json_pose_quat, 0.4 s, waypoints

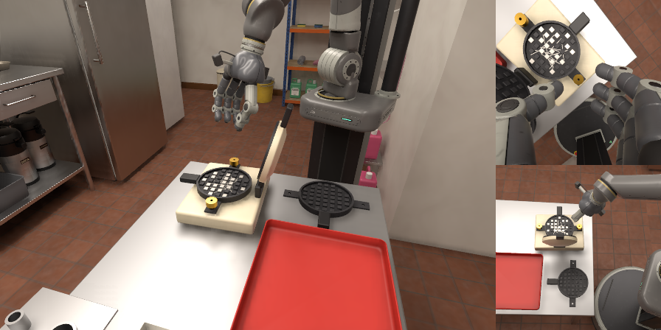R 527 -104 207, 30 -12 -95, -39 -92 -1, 43, tips 0 -34 176, 30 32 178, 0 32 178, -30 32 178. Base. Camera 1097 369 497, -69 -51 -51, -60 80 0
{"arm": {"position": [0.527, -0.104, 0.207], "rotation": [0.029, 0.967, -0.196, 0.159], "gripper": 0.043, "thumb": [0.000, -0.034, 0.176], "index": [0.030, 0.032, 0.178], "middle": [0.000, 0.032, 0.178], "ring": [-0.030, 0.032, 0.178]}, "base": [0.000, 0.000, 0.000]}

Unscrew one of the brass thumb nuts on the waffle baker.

{"arm": {"position": [0.527, -0.104, 0.167], "rotation": [-0.005, 0.872, -0.480, 0.094], "gripper": 0.042, "thumb": [0.000, -0.033, 0.175]}, "base": [0.000, 0.000, 0.001]}
